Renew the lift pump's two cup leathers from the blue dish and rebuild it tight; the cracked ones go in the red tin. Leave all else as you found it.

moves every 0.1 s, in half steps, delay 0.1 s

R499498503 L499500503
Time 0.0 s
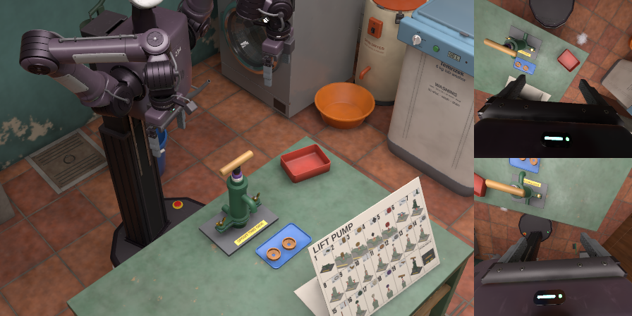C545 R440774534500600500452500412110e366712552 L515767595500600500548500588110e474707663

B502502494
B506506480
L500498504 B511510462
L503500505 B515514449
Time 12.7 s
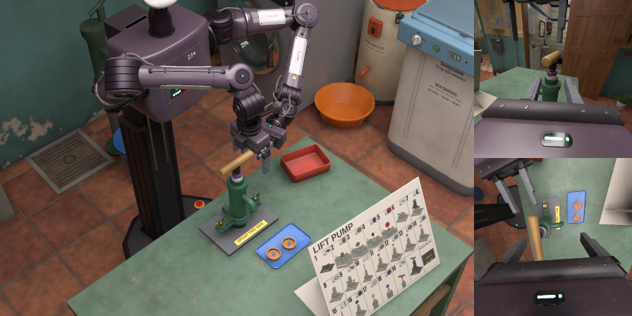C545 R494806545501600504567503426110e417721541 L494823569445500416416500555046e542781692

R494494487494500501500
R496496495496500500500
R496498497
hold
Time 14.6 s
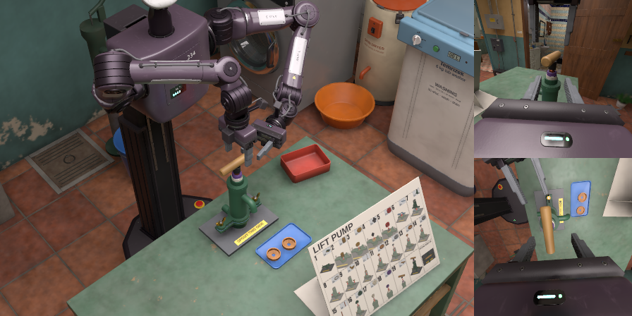C545 R484807551500600499566500425059e410720540 L493823569445501416416500555046e542781692

R494502505
R495500503
hold
hold
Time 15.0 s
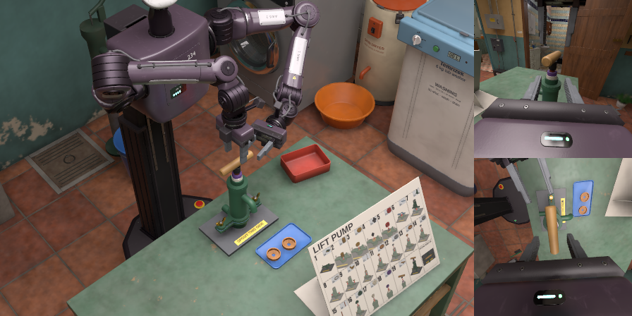C545 R483808553500600500566500425056e409721539 L494823569445501416416500555046e542781692

hold
hold
R498522501502500499500e507506496
R499544503
R498544501
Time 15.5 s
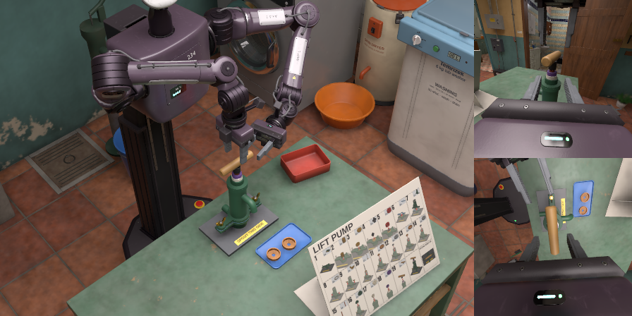C545 R483811553500600500566500425056e411722538 L494823569445501416416500555046e542781692

R497534499
R496522500
R496510502
hold
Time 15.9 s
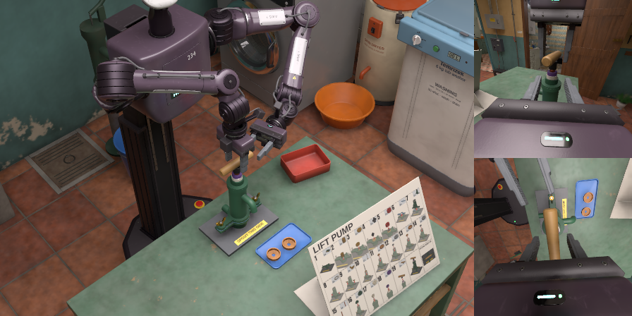C545 R483818553500600500566500425056e412724536 L494823569445501416416500555046e542781692

hold
R498500501500498500460
R498500501500498500460
R496500500500500500460
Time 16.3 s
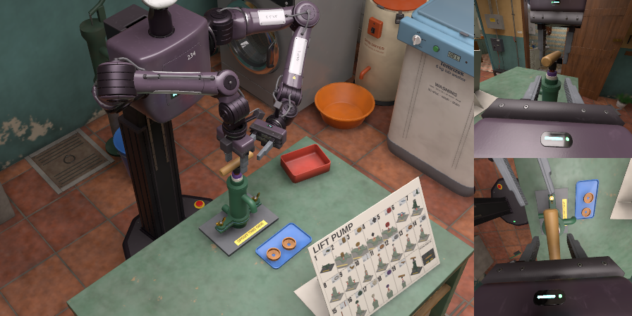C545 R483818553500600500567500426050e412724536 L494823569445501416416500555046e542781692

R496498500500500500460
R497498499499500498472
R498498501
hold
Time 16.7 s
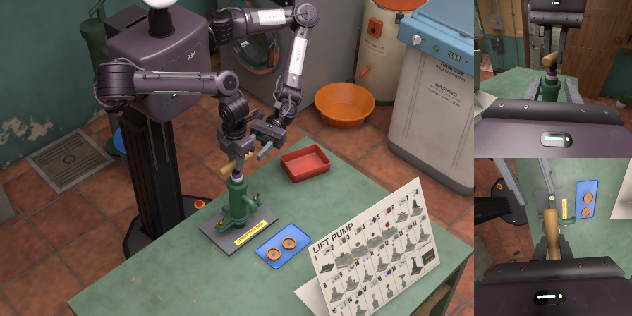C545 R483818553500600500567500426023e412724536 L494823569445501416416500555046e542781692

hold
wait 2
R498486501 L485498483
R498474501 L473496464
R497474499 L466494450498500501500
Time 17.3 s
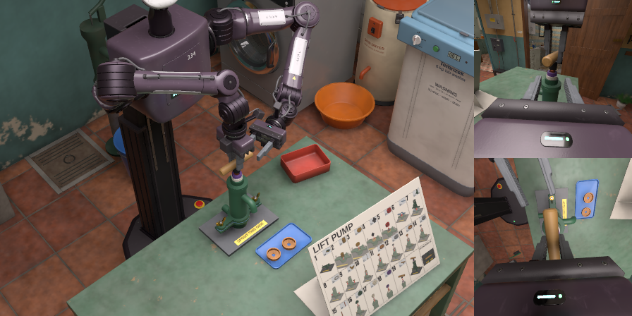C545 R483817553500600500567500426023e412724537 L492823566445500416416500555046e543782688

R496478500 L461494443e510510430
L460494446
L466496454
L476498469
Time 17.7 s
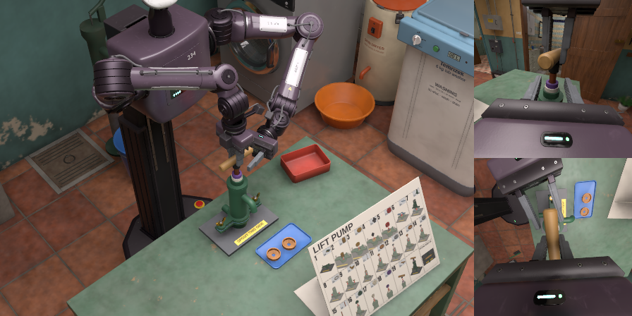C545 R483814553501600500567500426023e411723537 L484822554445500416416500555046e544785674

L484498481
L490500489
L495500494
hold
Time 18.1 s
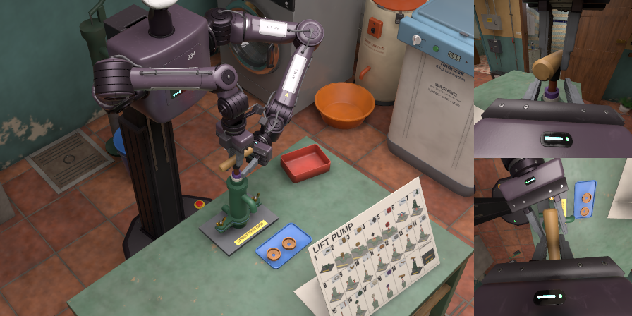C545 R483814553501600500567500426023e411723537 L481822550445500416416500555046e544786670

L496498502
L496498502500500500460
L496498502500500500460
L498498501500500500460
hold
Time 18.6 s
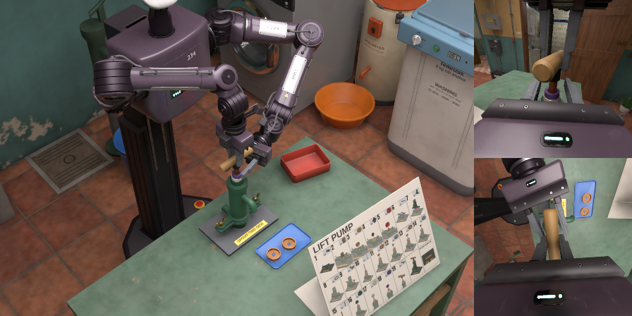C545 R483814553501600500567500426023e411723537 L481822550446500416416500554039e544786670

L498500501500500500468
hold
hold
hold
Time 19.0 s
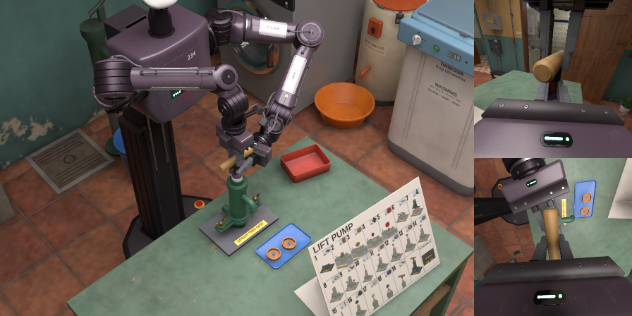C545 R483814553500600500567500426023e411723537 L481822549446500416416500554014e544786670

L496498502
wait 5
R501494502
hold
R499496503
hold
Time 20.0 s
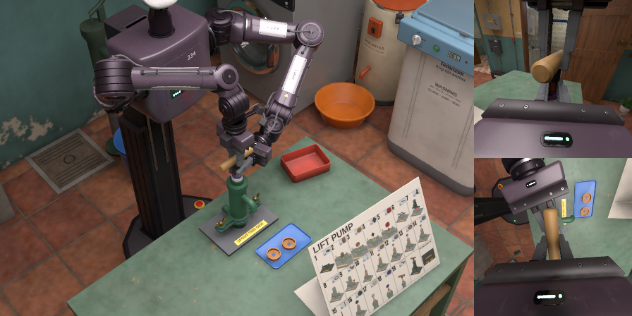C545 R483814553500600500567500426023e411723538 L481822549446500416416500554014e544786670

hold
R498486501
R498476501
R499470503
R497474504
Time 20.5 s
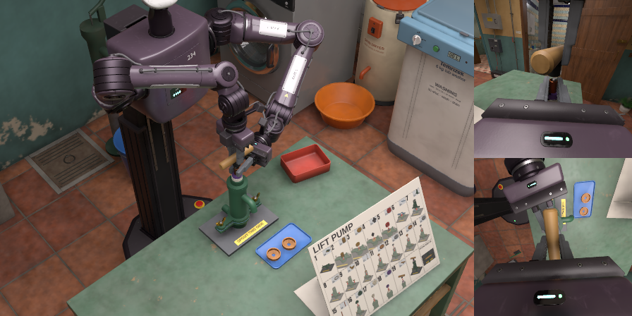C545 R484810553501600500567500426023e410722538 L481822549446500416416500554014e544786670

R496482502e501492511
R498488501e502494508
Re504498505
hold
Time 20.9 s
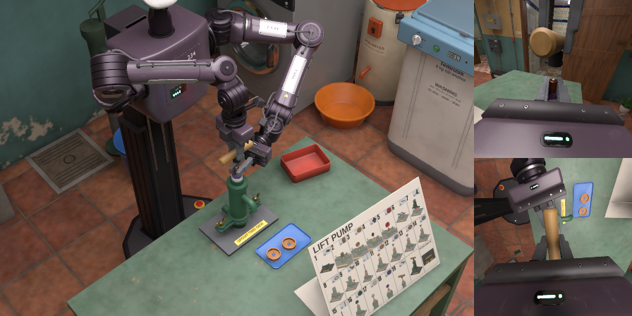C545 R484807553501600500567500426023e409720540 L481822549446500416416500554014e544786670

hold
R496482497 L498498501500500500532
R496470491
R495490476
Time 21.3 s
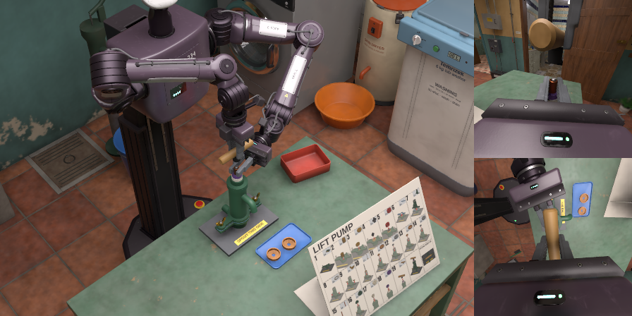C545 R483804552501600500567500426023e408719541 L481822549445500416416500555014e544786670

R493522459 L501498506
R493548441 L513500522
R493566430 L527500542
R492574433e510546457 L537500558e499482558
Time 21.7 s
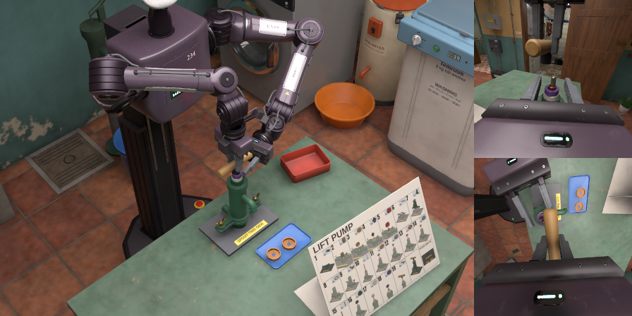C545 R482814539500600501567500426023e408724536 L484822554446500416416500554046e544785676

R492578437e510558453 L542500564
R491582440e511564454 L539500548503496496500
R492582442e510570457 L534504528506490495500
R492584442e509572460 L541508520511482495500
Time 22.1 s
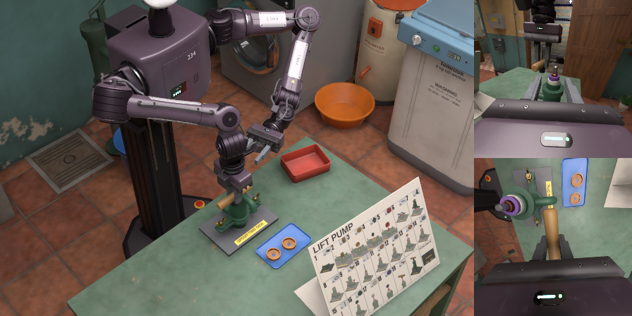C545 R481832526500600500567500426023e410738525 L494823565449503414414500551046e543781689

R492586442e511568468 L554512520516474492500
R492584442e512568474 L562510521518472491500e482490558
R492582444e511568477 L563512525519470493500e480498554
R492582444e513572480 L565514524519470493500
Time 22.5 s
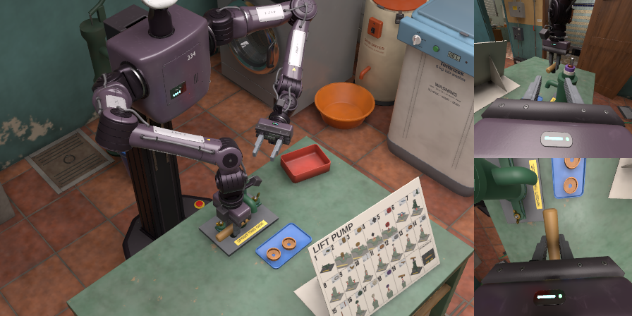C545 R480852512500600501567500426023e411753519 L507826569469517407405499532046e539779702

R494582443e518570487 L565512524520470495500
R493584441e518568491 L565512524521470497500
R493580445e521558497 L565512524521470497500
R495566462e526548503 L563514525521470497500
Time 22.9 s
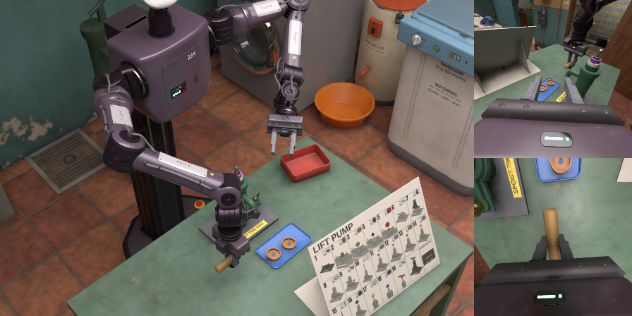C545 R478871499500600501567500426023e414767517 L522829574491532406400499509046e534777710

R498554477 L564512527521470498500
R499542489 L564510527521470501500
R499532498 L564512527521470501500
R500520500 L565514528521470501500
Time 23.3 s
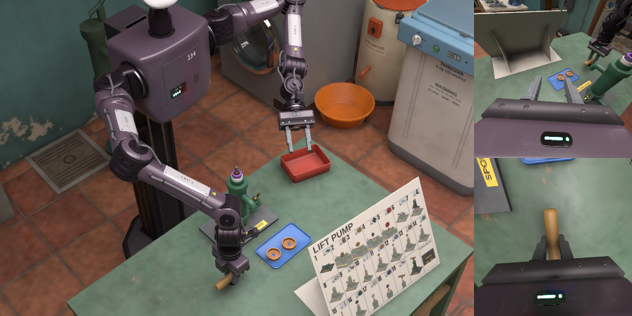C545 R478881496500600500567500426023e417773517 L537832580513547413401500486046e532776713

R498510501500500500533 L563512529520470504500
L562512527521470506500
L561510528519470506500
L558510527519472506500
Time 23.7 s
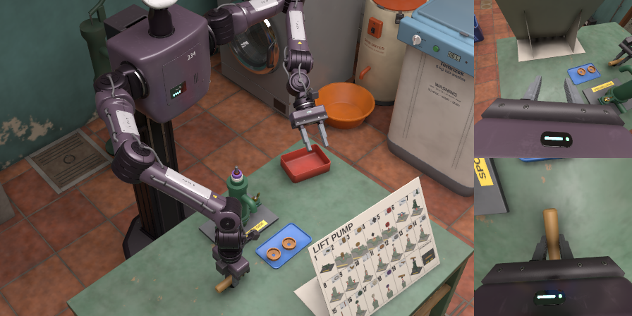C545 R478883496500600500567500426023e417774517 L551835586529560425407500463046e533774712

L555510526517474507500
L541508520514478506500e514486473
L525504515509484505500e511482477
L512502507505492502500e509490482
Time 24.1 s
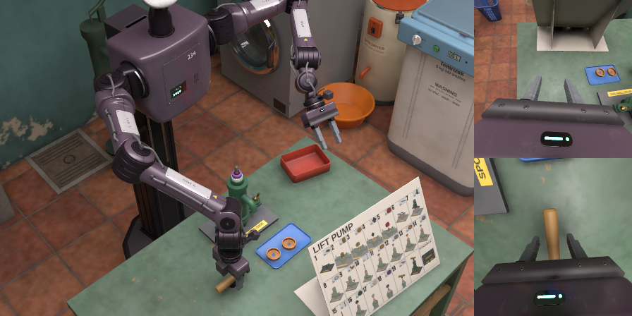C545 R478883496500600500567500426056e417774517 L561837591537569437414500449046e535771709

L505500506
hold
hold
R498500501
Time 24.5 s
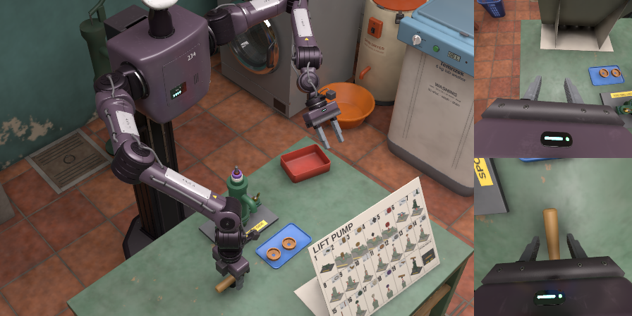C545 R478883496500600500567500426056e417774517 L562837591538569439415500448046e535771708

hold
L498498501500498500500
L498498501
L498498501500500500500
hold
R498494501
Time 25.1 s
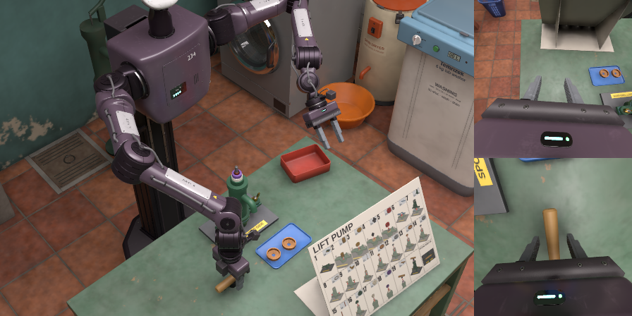C545 R478883496500600500567500426056e417775517 L562837591538570439415500447046e535771708

R498472501
R497446504500502500530
R491426518e480460496
R483416537e470448497
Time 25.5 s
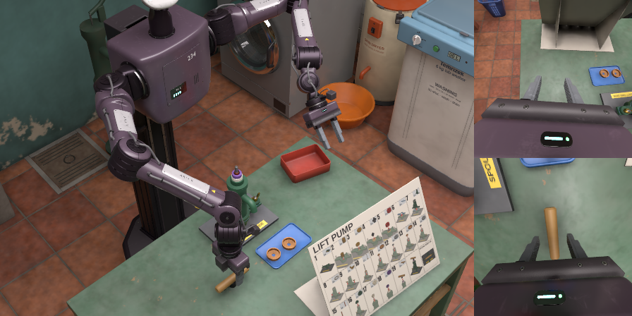C545 R478873497500600500566500425059e413769516 L562837591538570439415500447046e535771708

R475418554e461454497
R468424567500502500500
R470422570
R471424572501502502500
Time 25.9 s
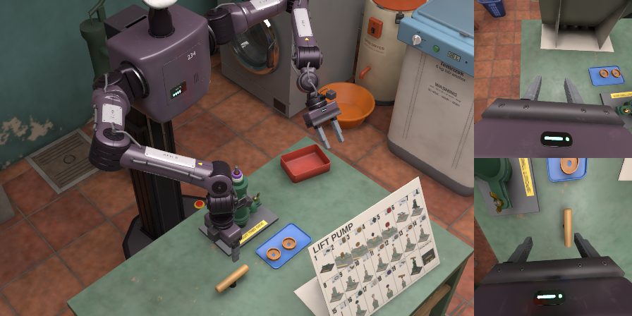C545 R472855511501600499566499424086e402759516 L562837591538570439415500447046e535771708

R477424576501502502500e480458510
R488424579501502502500e494444516
R501426580501504502500e513436522 L498498501
R516428579e528440524
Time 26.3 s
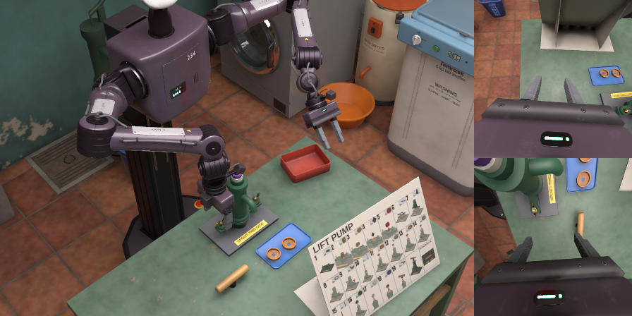C545 R470838527501600499564499423086e399748519 L562837591538570439415500447046e535771708

R530432579503502501500e540440532
R539438579e549444536
R543440575500502500500e552444542
R540444567500502500500e547452542
